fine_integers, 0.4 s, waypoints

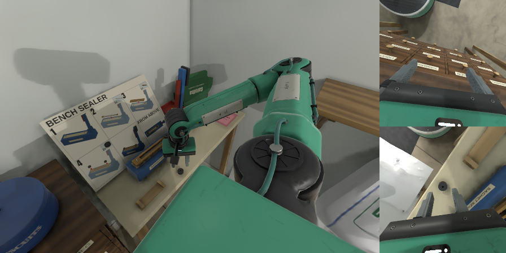R 358 -381 64, -1 0 -100, 77 64 -1, 41. L 396 420 149, 0 0 -100, 0 100 0, 110. Base. Head -56 43. Camera 109 -69 628, 40 -61 -68, -83 -56 1
35832,-38062,6406,-13294,-28419,77,4133,39587,41999,14856,-14,-31382,11,11000,0,0,0,-9788,7444

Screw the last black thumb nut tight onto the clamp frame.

35826,-38072,1436,-13300,-28407,80,4133,39596,41981,14847,-1,-31366,23,11000,-5,2,-1,-9773,7447
